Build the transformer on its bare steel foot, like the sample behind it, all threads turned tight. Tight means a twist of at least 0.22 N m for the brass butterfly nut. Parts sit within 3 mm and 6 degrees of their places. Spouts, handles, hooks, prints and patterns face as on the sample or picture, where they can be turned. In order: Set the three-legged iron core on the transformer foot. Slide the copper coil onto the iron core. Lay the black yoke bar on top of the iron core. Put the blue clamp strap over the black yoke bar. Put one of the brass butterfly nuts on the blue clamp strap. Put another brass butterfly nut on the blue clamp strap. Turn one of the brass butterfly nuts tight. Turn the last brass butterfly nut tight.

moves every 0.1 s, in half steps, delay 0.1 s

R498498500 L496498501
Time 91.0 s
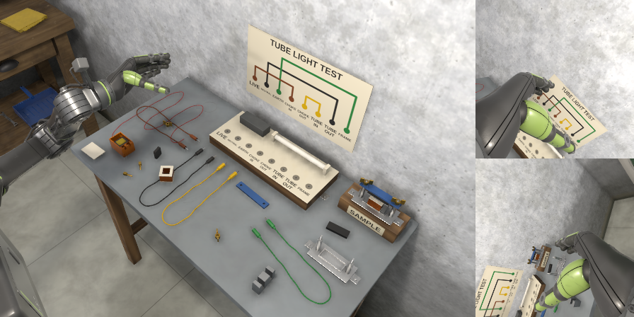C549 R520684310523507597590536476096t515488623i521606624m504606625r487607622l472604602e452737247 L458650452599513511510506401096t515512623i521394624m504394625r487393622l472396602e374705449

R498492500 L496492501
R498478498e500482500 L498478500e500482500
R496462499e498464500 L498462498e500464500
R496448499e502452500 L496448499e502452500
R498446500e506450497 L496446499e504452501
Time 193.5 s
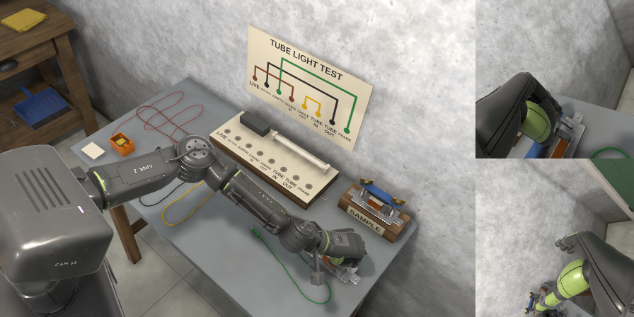C549 R570668276535507593587536465096t515488623i521606624m504606625r487607622l472604602e495721222 L573740375532594504406533488000t521456580i517451625m506456575r490460566l478461560e474679410

L480498532i500502499
L497498539
L515498536
L528498527i500499500e513490485
L534496506i499495502
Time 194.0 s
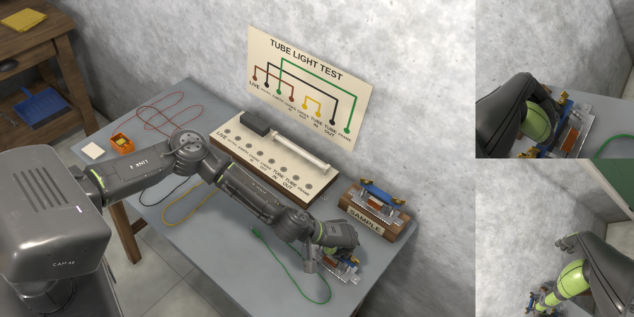C549 R570668276535507593587536465096t515488623i521606624m504606625r487607622l472604602e495721222 L575741382532595504406532488000t521457581i518457623m506456575r490460566l478461560e472678412

L533496490
L523496473
L511498459
L490498459i499497501
L473498464
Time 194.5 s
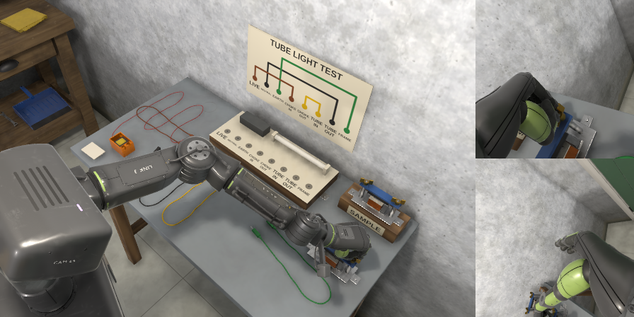C549 R570668276535507593587536465096t515488623i521606624m504606625r487607622l472604602e495721222 L579740377532595505406532488000t521456580i517449625m506456575r490460566l478461560e476679407

L462498483i500501500
L459498500e481498526
L467500521i500503499e481494526
L480500532i501503499e484494521
L498498541i500503499
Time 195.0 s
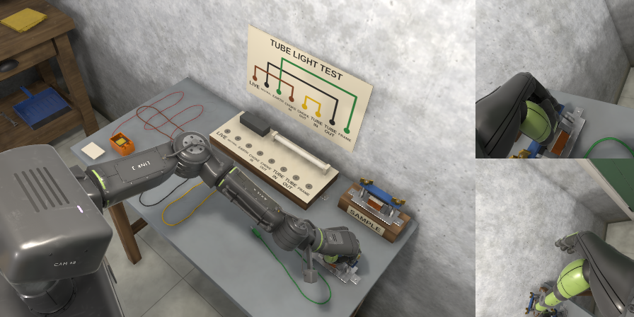C549 R570668276535507593587536465096t515488623i521606624m504606625r487607622l472604602e495721222 L572741377532594504406533489000t521456580i517449625m506456575r490460566l478461560e472678413

L514498540i500502499
L528496527i500501500
L536496509i500500501
L535498489i500500501
L525498473i499497501
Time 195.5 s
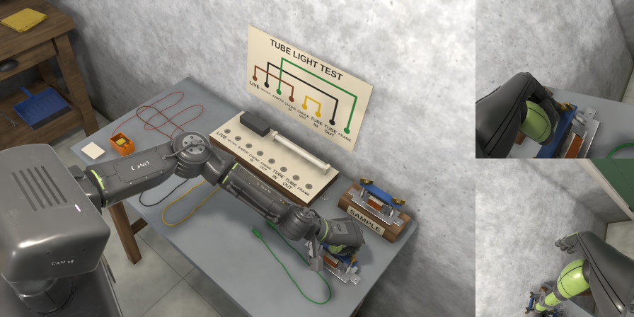C549 R570668276535507593587536465096t515488623i521606624m504606625r487607622l472604602e495721222 L579741382532595505406532488000t521456580i518456623m506456575r490460566l478461560e474678409

L507498460i499496502
L490498457e510500488
L473498464i500499500
L462496481i500502499
L460496504i501505498
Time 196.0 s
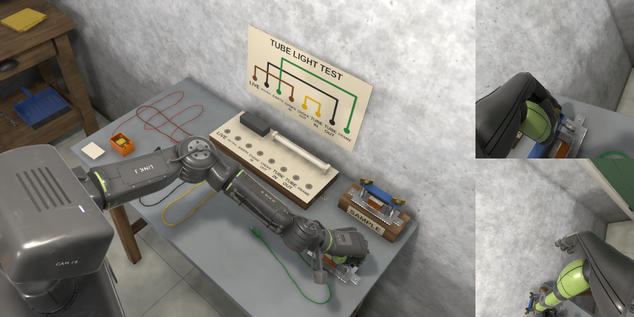C549 R570668276535507593587536465096t515488623i521606624m504606625r487607622l472604602e495721222 L576741374532595505406533488000t521456580i516447626m506456575r490460566l478461560e475678409

L468498522i501506498
L482498536i501506498
L499498539
L517498535i500499501
L531496525i500499501e513492483
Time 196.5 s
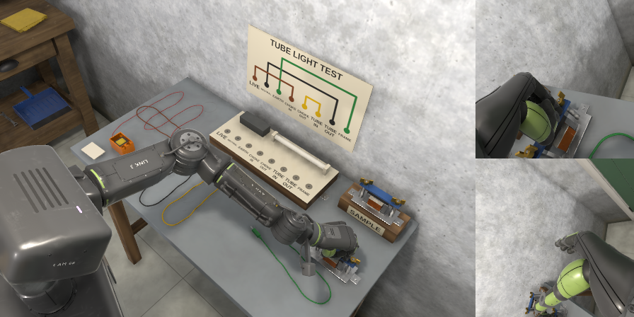C549 R570668276535507593587536465096t515488623i521606624m504606625r487607622l472604602e495721222 L574741382532595504406532488000t521456580i518455623m506456575r490460566l478461560e471678413

L536496505i500499501e527492468
L535496489i499498501
L523498471i499497501
L508498458i499496501
L488498458i499498501
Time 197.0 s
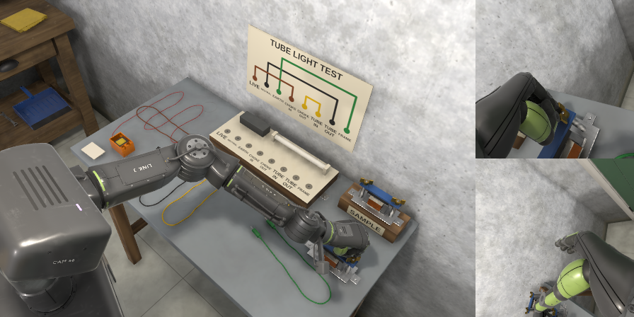C549 R570668276535507593587536465096t515488623i521606624m504606625r487607622l472604602e495721222 L580741379532595505406533488000t521456580i517453624m506456575r490460566l478461560e476678407

L471498463i499497501
L461498485
L460496504i500501500
L470498524
L482498536e486492521
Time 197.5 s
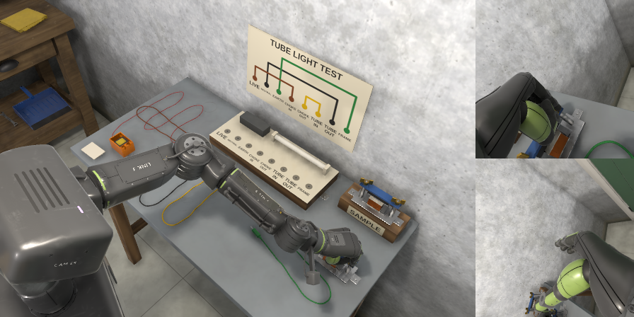C549 R570668276535507593587536465096t515488623i521606624m504606625r487607622l472604602e495721222 L572741376532594504406533488000t521456580i516448626m506456575r490460566l478461560e472679412

L502498540e496488509
L519496537i500503499
L530496521i500502499
L535496503
L530498486
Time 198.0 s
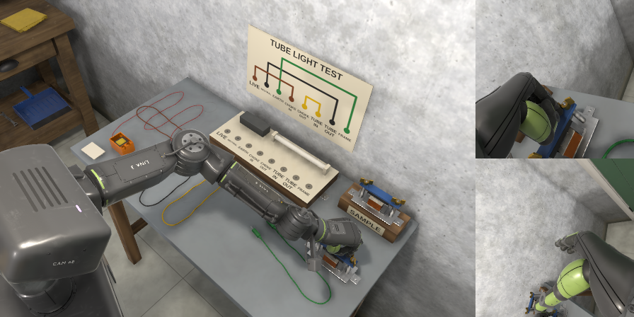C549 R570668276535507593587536465096t515488623i521606624m504606625r487607622l472604602e495721222 L577740382532595505406532488000t521456580i519460621m506456575r490460566l478461560e474677410

L521498470
L504498458i499494503
L489498453i499497501
L486496468i499500500
L491496485i500500499
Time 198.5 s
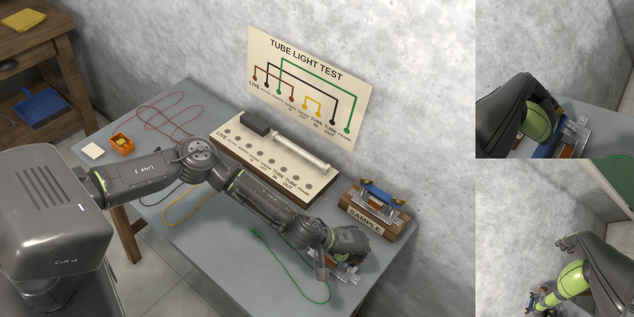C549 R570668276535507593587536465096t515488623i521606624m504606625r487607622l472604602e495721222 L579741375532595505406532488000t521456580i516448626m506456575r490460566l478461560e476679407

Li500500499
Li500502499
L493496497i500504499
L483494497i501507498
L471494499i501508498e487494519
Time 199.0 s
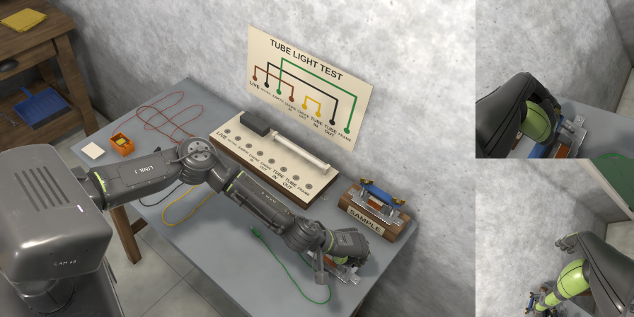C549 R570668276535507593587536465096t515488623i521606624m504606625r487607622l472604602e495721222 L577740375532595505406533488000t521456580i516445626m506456575r490460566l478461560e476679407

L467494506i502510497e484494523
L472494513i502511496e486492521
L491496506
L507496495i501514495
L505496493i502514495
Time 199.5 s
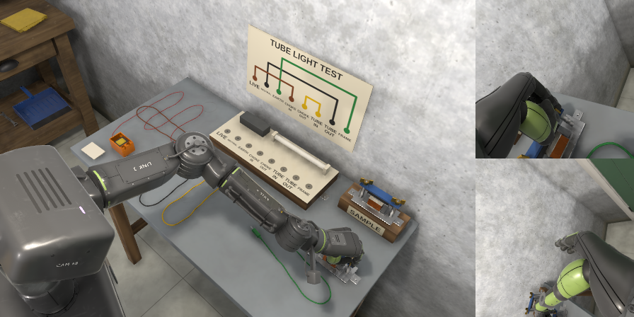C549 R570668276535507593587536465096t515488623i521606624m504606625r487607622l472604602e495721222 L575740374532595504406533488000t521456580i517450625m506456575r490460566l478461560e474678410

Li502513495
L485500509i502511495
L479500518i501506497
L479498518i499497502
L483498518i499494503
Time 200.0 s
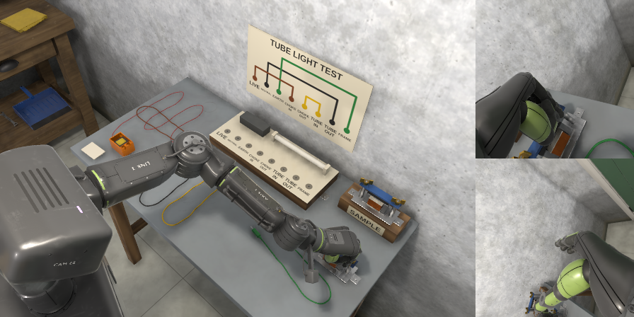C549 R570668276535507593587536465096t515488623i521606624m504606625r487607622l472604602e495721222 L572740377532595505406533488000t521456580i519462620m506456575r490460566l478461560e472678412

L488498512i499493503
L492498512i499496502
Li499495502
hold
hold
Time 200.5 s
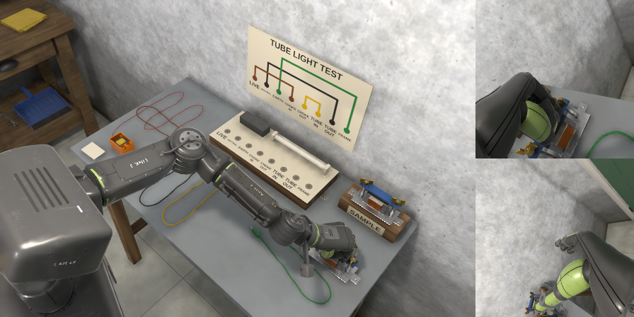C549 R570668276535507593587536465096t515488623i521606624m504606625r487607622l472604602e495721222 L571740379532595505406533488000t521456580i517452625m506456575r490460566l478461560e471678414

hold
L498474500
L500452500e503466504
L519450494500498500500e516464487
L538466487500496500500e534478463
L541488482500496500500
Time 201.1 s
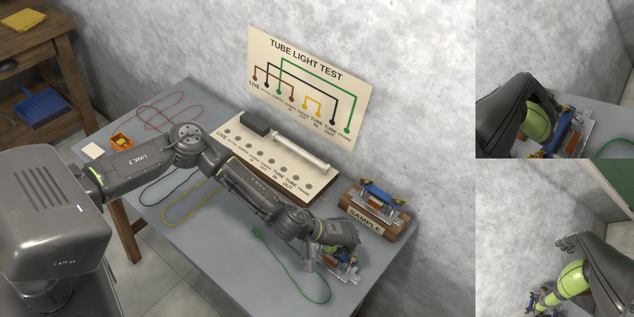C549 R570668276535507593587536465096t515488623i521606624m504606625r487607622l472604602e495721222 L575732377532595505406532487000t521456580i517452625m506456575r490460566l478461560e474672411

L530504488500496500500
L513506495
hold
hold
hold
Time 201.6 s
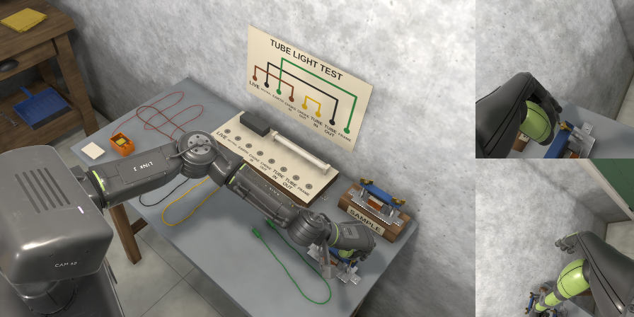C549 R570668276535507593587536465096t515488623i521606624m504606625r487607622l472604602e495721222 L579733375532595505406532485000t521456580i517452625m506456575r490460566l478461560e477673407

L496514501
L496530503500498498500
L498536502
L496532501
L489518496
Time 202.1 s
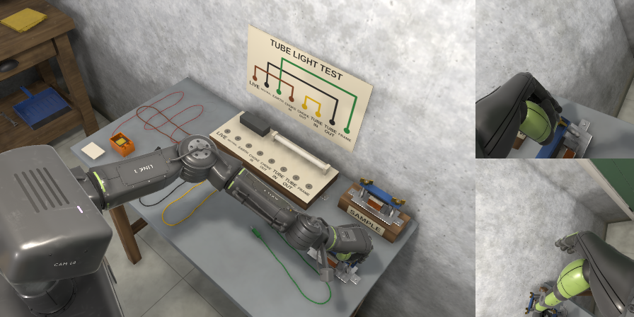C549 R570668276535507593587536465096t515488623i521606624m504606625r487607622l472604602e495721222 L579739376532594505407533484000t521456580i517452625m506456575r490460566l478461560e477678406

L482504491
L478496492
L477496494
L484496499
L490494502
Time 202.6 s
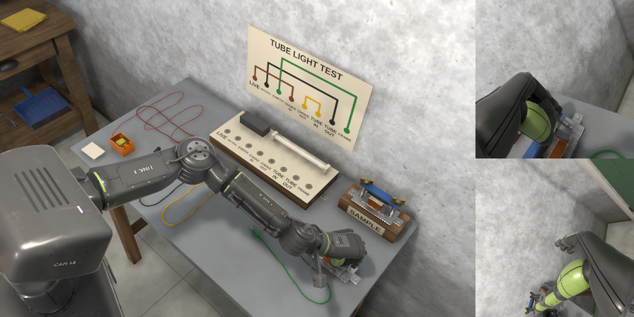C549 R570668276535507593587536465096t515488623i521606624m504606625r487607622l472604602e495721222 L575740374533594505407533484000t521456580i517451625m506456575r490460566l478461560e475679408

L485496509e496490509
L478496514i500502499
L478496523i500504499
L479496528i500505499
L481496530
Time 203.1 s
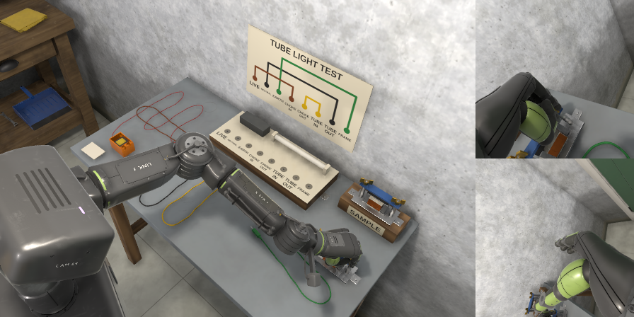C549 R570669275535506593586536465096t515488623i521606624m504606625r487607622l472604602e495721222 L573740375533594504407533485000t521456580i517445627m506456575r490460566l478461560e473678412

L486498531i500507498
Li500509497
Li500510497
Li501511497
Li501512496
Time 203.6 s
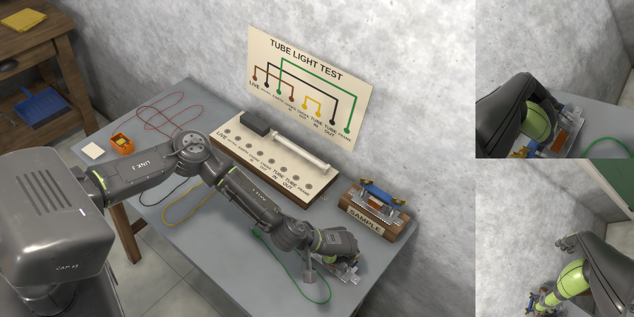C549 R570669275535507593586536465096t515488623i521606624m504606625r487607622l472604602e495721222 L572740375533594504407533486000t521456580i516445627m506456575r490460566l478461560e472678413

L491498526i502515495
L497496515i502517494
L505496505
L507496497
L506490491i502513495
